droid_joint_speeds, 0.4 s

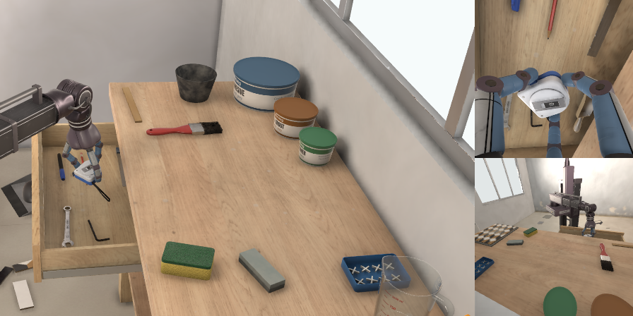R joints -91 116 116 -1 -77 61, 35 728 829, 1 23 -97, 86 50 13, 56, tips 0 -32 146, 15 11 147, -48 29 147. Torso joints 589. Camera 1149 -548 1935, -39 75 -53, 85 52 11

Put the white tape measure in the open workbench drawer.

[0.00, 0.049, 0.049, -0.01, -0.38, 0.00, 0.71, 0.000, 0.000, 0.000, 0.000, 0.000, 0.000, 0.000, 0.000, 0.000, 0.000]
